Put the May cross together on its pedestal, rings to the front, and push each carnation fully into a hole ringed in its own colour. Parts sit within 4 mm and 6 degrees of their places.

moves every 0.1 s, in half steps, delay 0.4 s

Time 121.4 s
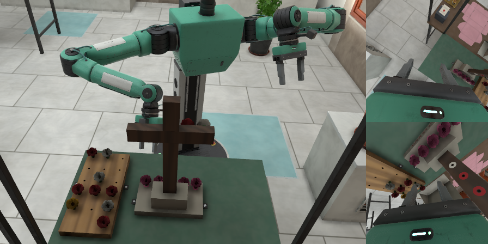C540 R471702445496584446582472449054e394647520 L602631469520586453408500461072e661606552

R458534466525520479500
R461530462525520479500
R462528459525520479500
R463526454525522479500
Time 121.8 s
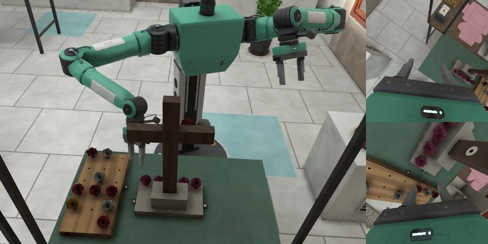C540 R460712439502593464568472432054e392649522 L602631469520586453408500461072e661606553

R465524453525522479500
R465522453525520479500
R465522453525520479500e541512455
R466524455523520480500
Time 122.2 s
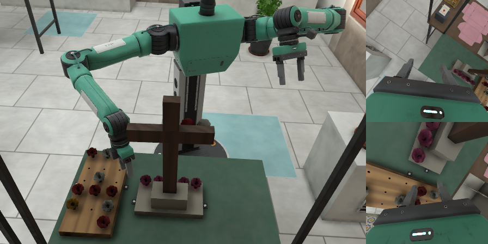C540 R452719430513597480553477418054e394650519 L602631469520586453408500461072e661606553

R468526454523520480500
R468532458523518483500
R472538461519518485500
R480544472514514488500
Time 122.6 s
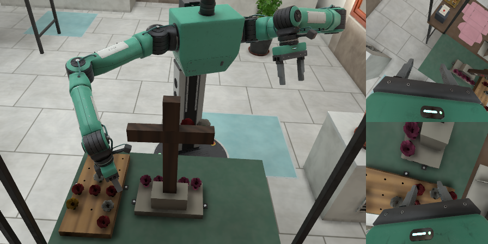C540 R444725420526596496537486408054e400653511 L602631469520586453408500461072e661606553

R488544486508508493500
R494528497
R498508501
hold
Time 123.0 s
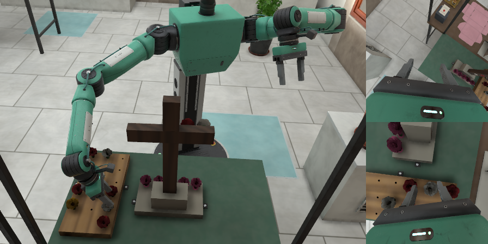C540 R438732411538592507523497403054e413659500 L602631469520586453408500461072e661606553

hold
hold
hold
hold
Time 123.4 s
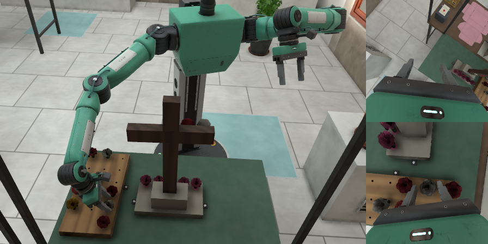C540 R436738410540591508521499402054e419664496 L602631469520586453408500461072e661606553

R502494504
hold
hold
hold
R502508504502500499500
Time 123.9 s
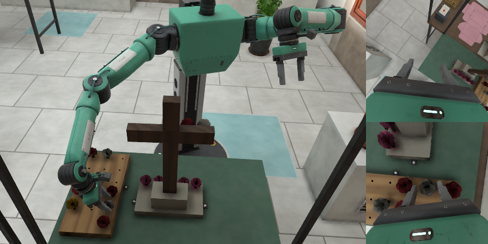C540 R436738410540591508521499402054e419664496 L602631469520586453408500461072e661606553

R504518503
R503524501
R501520502
R502510504
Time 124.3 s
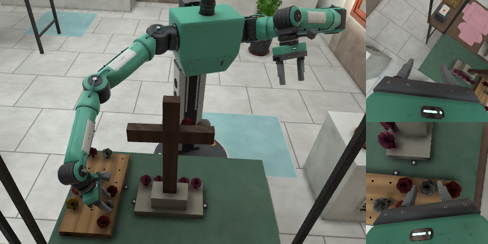C540 R436737410540591508521499402054e419663496 L602631469520586453408500461072e661606553

hold
R502496504
R502496504500500500472
hold
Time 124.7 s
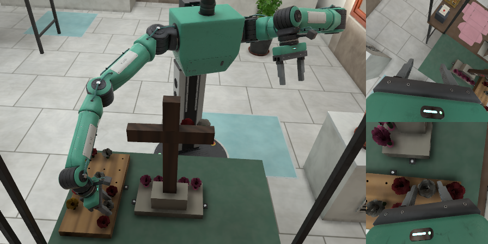C540 R437743410540591509521500402054e423666495 L602631469520586453408500461072e661606553

hold
hold
R502494504
R500474504
R500450504
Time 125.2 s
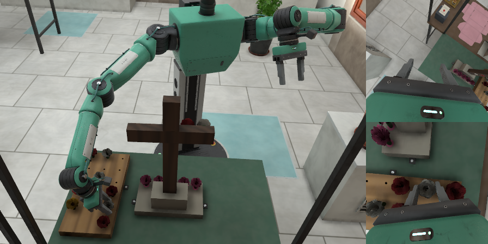C540 R437743410540591509521500402040e423667495 L602631469520586453408500461072e661606553

R501432506
R503426510497502499500
R505422518493506495500
R505420527488510491500
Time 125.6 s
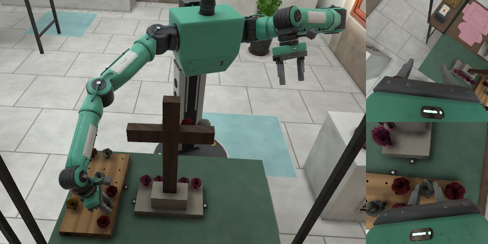C540 R437741410540591509521500402033e422666495 L602631469520586453408500461072e661606553

R506424540482514487500
R507432551478516485500
R511442558474518482500
R512452560473520480500
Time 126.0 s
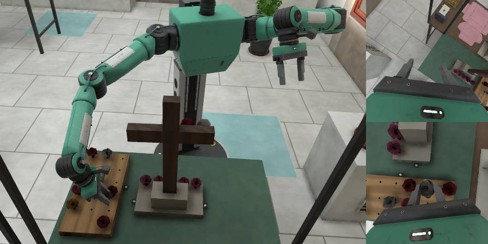C540 R437727411541591506519497402033e413659500 L602631469520586453408500461072e661606553

R512456560473520480500
R512458560473520480500
R509458559473520480500
R509456559472520481500
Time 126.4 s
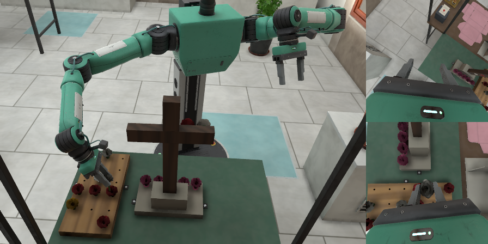C540 R438713420550586487507481402033e395653518 L602631469520586453408500461072e661606553

R510456556472520481500
R514456554472518481500e475478584
R513456550474518482500e482486576
R515454544474520482500
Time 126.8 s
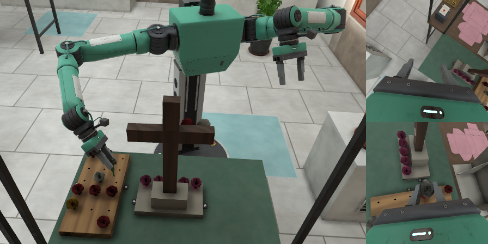C540 R440705431557573463489462408033e382648540 L602631469520586453408500461072e661606553

R518454541473520480500
R520454537472520481500
R522452531472520481500
R524452528473520483500
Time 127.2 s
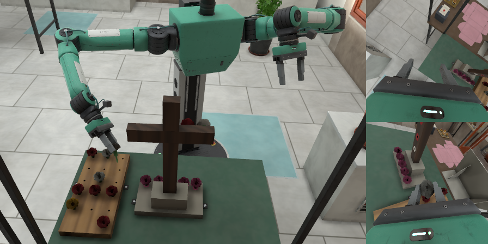C540 R443696442559556442471447420033e377643559 L602631469520586453408500461072e661606553

R527452524473520483500
R531452519472520481500
R533450514472520481500
R534450509472518481500
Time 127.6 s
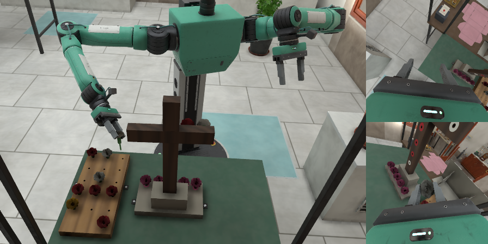C540 R446687450555535424453438437033e375641571 L602631469520586453408500461072e661606552

R536450503474518482500
R538450499474520482500
R539452497473520483500
R539452497472520481500
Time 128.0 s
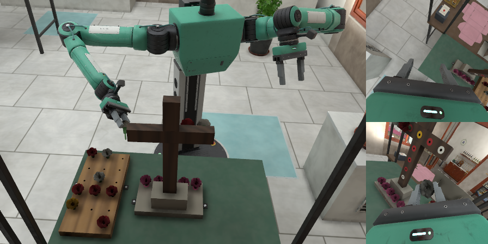C540 R452677453546512412437435458033e375644575 L602631469520586453408500461072e661606552

R537452493474520482500
R534456491475518484500
R530460484476516486500
R526464477479514486500
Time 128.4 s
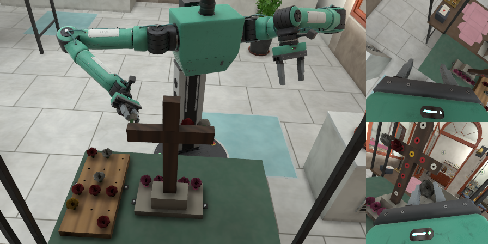C540 R460667453534489406425437480033e376646565 L602631469520586453408500461072e661606552

R518474465486510492500
R507486462494506497500
R501494477
hold
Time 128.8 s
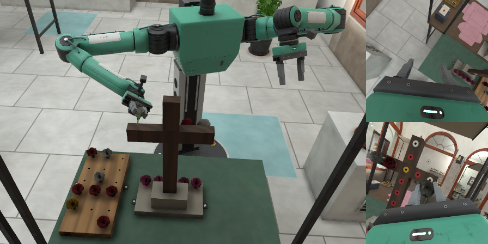C540 R467659451519469407416445501033e380648547 L602631469520586453408500461072e661606552

hold
hold
R501498502
hold
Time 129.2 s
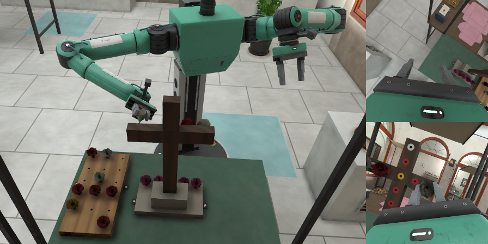C540 R469655443513463408414449508033e384649537 L602631469520586453408500461072e661606552

R499498498500498500500
R497498495500494500500
R495498491500492500500
R493500488500492500500
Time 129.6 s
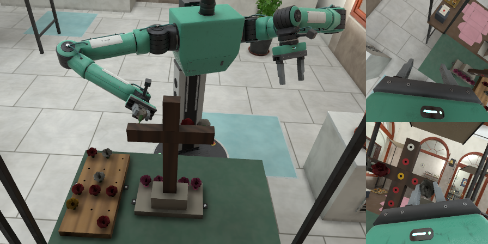C540 R469655444513463408414449508033e384649537 L602631469520586453408500461072e661606552

R495500487500494500500
R499498485
R500496484
R501496481
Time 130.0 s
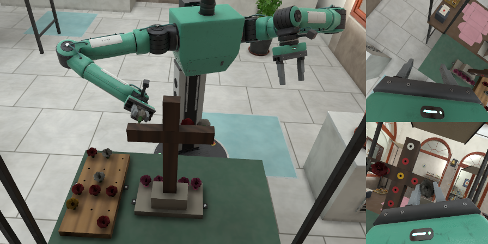C540 R468656442517463409414449505033e383648538 L602631469520586453408500461072e661606552

R500498479
R500498475
R501500477
hold
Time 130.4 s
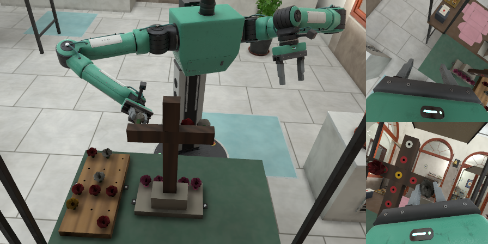C540 R467656438519463409414449503033e383648538 L602631469520586453408500461072e661606552

R500500484
hold
hold
R498500480
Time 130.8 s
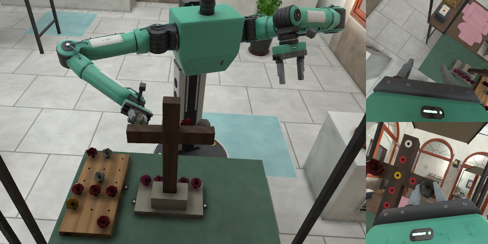C540 R467655436519463409414449503033e384649536 L602631470520586453408500461072e661606552

R499500473502500499504
R499500469
R500500466
R500500466
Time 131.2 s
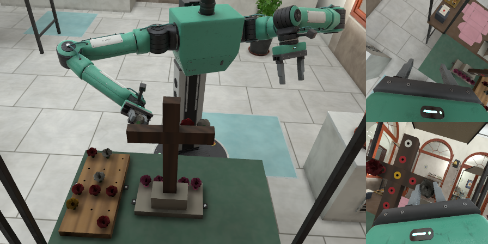C540 R467655436519462409414449503033e384649536 L602631469520586453408500461072e661606552

R499500469
R500500475
R499500478
R499500489
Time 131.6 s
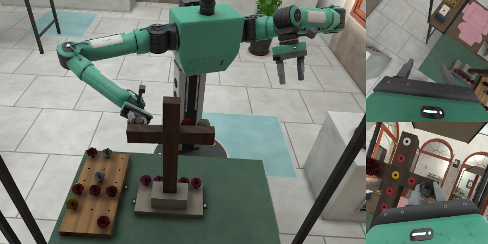C540 R467656433519462410414449503033e385649534 L602631469520586453408500461072e661606552

R500500500
R500500500
hold
hold
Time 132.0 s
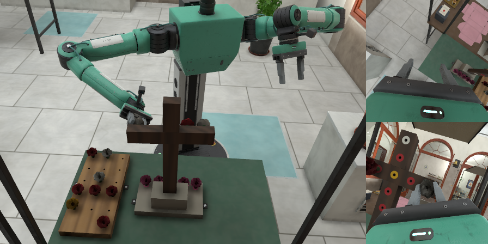C540 R467655431520462410414449503033e386649533 L602631470520586453408500461072e660607552

hold
R500500496501500502510
hold
hold
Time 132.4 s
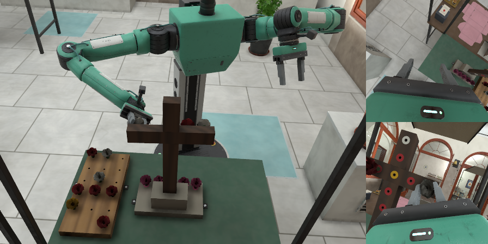C540 R467656432519462409414449503033e385649534 L602631469520586453408500461072e661606552

hold
R502494512
R503494535
R500498555502500499500
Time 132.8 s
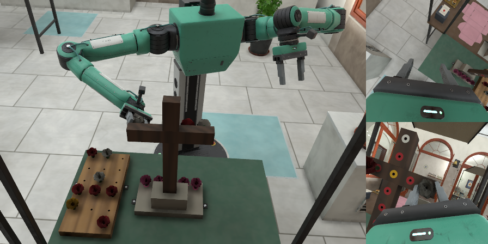C540 R467656431519462409414449503043e385649534 L602631469520586453408500461072e661606552

R486514558510502497500
R471530548519502497511
R456546520528504496500
R447554490534506495500
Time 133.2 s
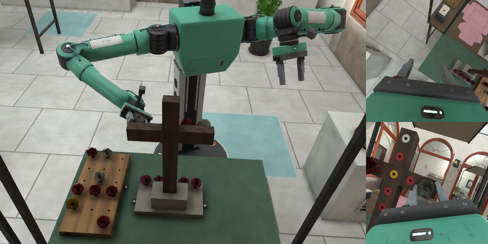C540 R467656433519463409414449503043e384649535 L602631469520586453408500461072e661606553

R443560472537506493500
R445562466537506493500
R445560466537506493500
R445558466538504495500
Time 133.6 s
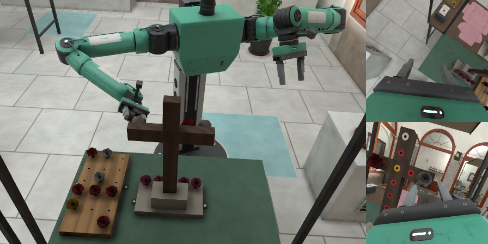C540 R462662442517474405413451498054e380648546 L602631469520586453408500461072e661606552

R449558464538504495500
R457558462538506495500
R463560461538506495500
R468560458537506493500
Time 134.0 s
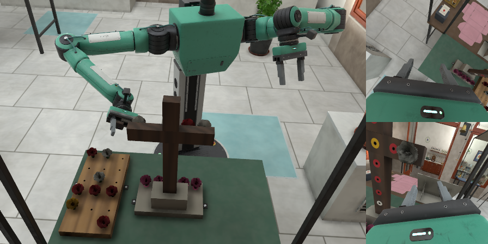C540 R450675435512499401410457490054e379647551 L602631469520586453408500461072e661606552

R472560458537506493500
R479558457537506493500
R482558455538506495500
R488558454538506495500
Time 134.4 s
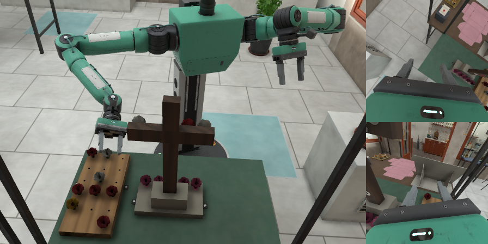C540 R439688426509526404408464482054e379647549 L602631469520586453408500461072e661606552

R495558453537506493500e534502424 Le499502498
R500558450537506493500
R503554448538506495500
R505558451538506495500
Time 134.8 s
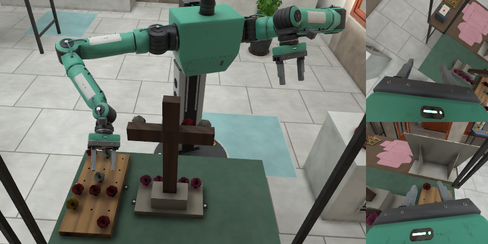C540 R434701417506551414406474478054e382648540 L602631469520586453408500461072e661606552

R506558453536506494500
R507560455534506495500
R506562458531506494500
R507562462528504496500
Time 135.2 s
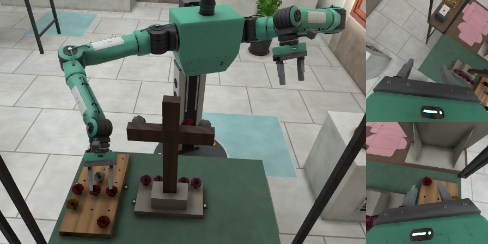C540 R433714406506572431404485476054e390648525 L602631469520586453408500461072e661606553

R504558475519504497500
R503548489511502499500
R500528500504502500500
R501508502
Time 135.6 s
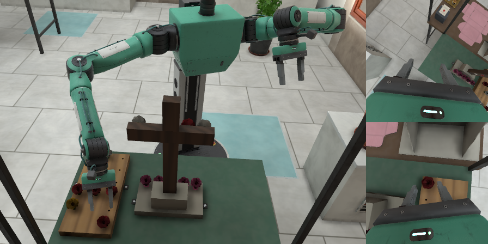C540 R434727396507586450403495477054e403651508 L602631469520586453408500461072e661606553

hold
hold
R501508502e511500492
R499518503
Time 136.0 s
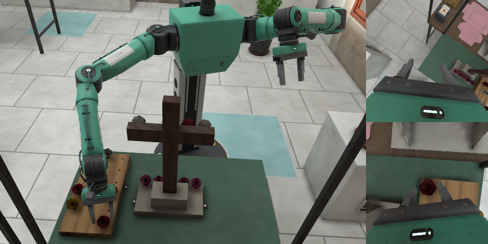C540 R435737392508591459402499478054e412657501 L602631469520586453408500461072e661606553

R499522503
R500520504
R502510504
hold
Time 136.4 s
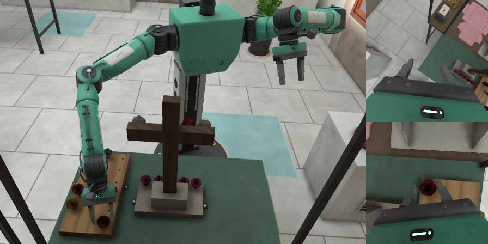C540 R435738392508591459402499479054e412656500 L602631469520586453408500461072e661606553

hold
R499496503500500500472
hold
hold
